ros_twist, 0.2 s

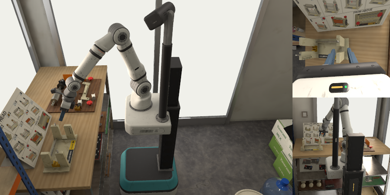R 530 233 178, 42 21 -88, 11 -98 -19, 39. Base. Camera 84 1231 1099, -4 -78 -62, -100 4 1

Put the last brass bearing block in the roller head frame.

twist: {linear: {x: -0.034, y: -0.291, z: -0.066}, angular: {x: -0.25, y: 0.14, z: -0.13}}
gripper: {position: 0.039}
cmd_vel: {linear: {x: 0.000, y: 0.000}, angular: {z: 0.00}}
